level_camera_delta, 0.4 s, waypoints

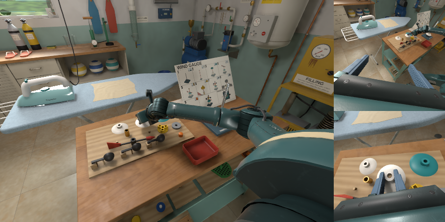R -112 444 559, -43 69 59, 81 -1 59, 24. L -514 143 -31, 18 53 83, 96 9 -27, 110. Base. Head -35 36. Camera 533, 0 58 81, 100 0 0

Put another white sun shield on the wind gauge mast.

R614407519500531500476 L500500500 B500500500
